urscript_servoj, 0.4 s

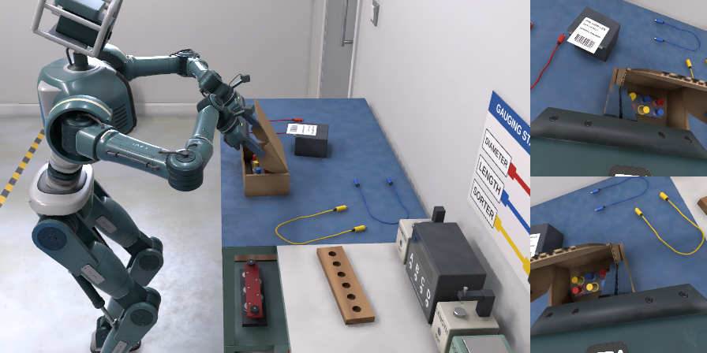R joints 83 33 -81 114 -138 90 82, 533 -95 147, 70 -3 -71, -6 -100 -2, 2. L joints 81 34 -79 114 -138 88 77, 537 95 148, 70 -1 -71, 1 -100 2, 2. Torso joints 365. Base. Camera 370 -1657 1003, 10 85 -51, 99 -10 2
servoj([1.4452, 0.5696, -1.4149, 1.9908, -2.4033, 1.5753, 1.4297]) # right
rq_move(251) # right
servoj([1.4086, 0.5904, -1.3703, 1.9916, -2.4116, 1.5392, 1.3460]) # left
rq_move(251) # left
set_torso([0.365])
set_base([0.000, 0.000, 0.0000])

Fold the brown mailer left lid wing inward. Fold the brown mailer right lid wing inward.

servoj([1.3896, 0.5915, -1.5024, 2.1031, -2.6565, 1.5721, 1.5394]) # right
rq_move(254) # right
servoj([1.3369, 0.6269, -1.4474, 2.1132, -2.6742, 1.5145, 1.4610]) # left
rq_move(254) # left
set_base([0.000, 0.000, 0.0001])
